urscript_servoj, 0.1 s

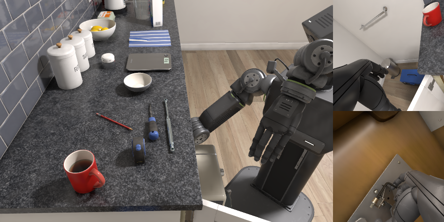R joints 39 22 10 41 91 -61 0, 670 -301 316, 25 96 -12, 95 -26 -15, 42, tips 13 2 98, 11 77 100, 5 37 62, -8 34 56, -18 33 50. L joints 155 13 -117 90 119 -72 65, 468 -5 729, 0 0 -100, -100 0 0, 81, tips 13 10 103, 18 -89 104, 3 -90 105, -11 -90 102, -24 -88 86. Torso joints 530. Camera 893 98 1133, -55 -53 -64, -69 72 0
servoj([0.6721, 0.3766, 0.1832, 0.7075, 1.5966, -1.0607, 0.0066]) # right
rq_move(122) # right
set_thumb([0.013, 0.002, 0.098]) # right
set_index([0.011, 0.077, 0.100]) # right
set_middle([0.005, 0.037, 0.062]) # right
set_ring([-0.008, 0.034, 0.056]) # right
set_little([-0.018, 0.033, 0.050]) # right
servoj([2.7111, 0.2268, -2.0431, 1.5642, 2.0780, -1.2638, 1.1430]) # left
rq_move(0) # left
set_thumb([0.013, 0.010, 0.103]) # left
set_index([0.018, -0.089, 0.104]) # left
set_middle([0.003, -0.090, 0.105]) # left
set_ring([-0.011, -0.090, 0.102]) # left
set_little([-0.024, -0.088, 0.086]) # left
set_torso([0.530])

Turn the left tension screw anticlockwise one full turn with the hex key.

servoj([0.6587, 0.3772, 0.1846, 0.7279, 1.5940, -1.0549, 0.0207]) # right
rq_move(168) # right
set_thumb([0.013, 0.003, 0.098]) # right
set_index([0.012, 0.064, 0.099]) # right
set_ring([-0.008, 0.035, 0.056]) # right
set_little([-0.017, 0.033, 0.050]) # right
servoj([2.7132, 0.2274, -2.0426, 1.5666, 2.0782, -1.2641, 1.1447]) # left
